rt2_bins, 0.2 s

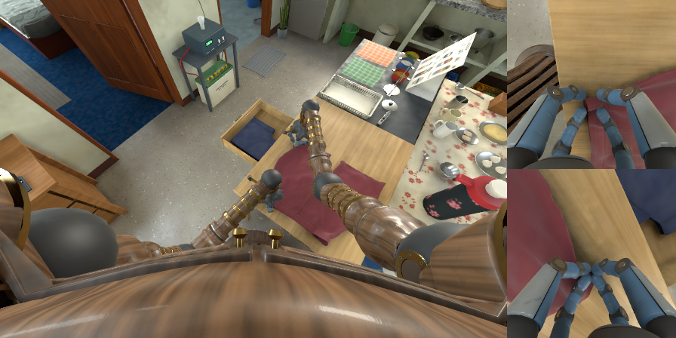R 745 -243 133, 0 0 -100, 91 -42 0, 9, tips 0 -16 175, 14 0 174, 0 13 174, -14 0 174. L 377 -60 135, 1 -1 -100, 98 18 0, 35, tips 0 28 179, 27 0 179, 0 -27 179, -28 -1 178. Base. Camera 97 1 1077, 44 2 -90, 4 -100 0

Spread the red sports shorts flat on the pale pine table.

0 128 128 128 128 128 128 255 128 132 125 123 128 124 128 123 125 133 128 125 128 128 128 128 128 128 221 128 126 127 124 128 126 128 132 126 131 128 126 128 128 128
